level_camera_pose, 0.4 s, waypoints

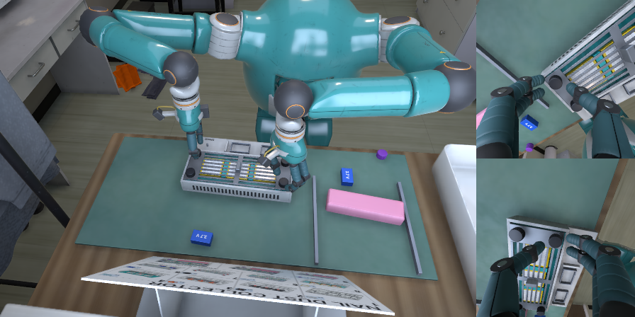R -131 636 588, 0 100 0, -8 0 100, 33, tips 0 -25 145, 12 25 146, -12 24 147. L 89 637 485, 0 100 0, -62 0 78, 33, tips 0 25 146, 12 -25 147, -12 -25 147. Base. Camera 1519, -3 76 65, 100 3 0
R467659397500600500492500600033t500500500i500500500m500500500 L522659371500600500438500578033t500500500i500500500m500500500 B500500500

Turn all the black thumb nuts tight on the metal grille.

R467662397500600500492500600033 L522662371500600500438500578033
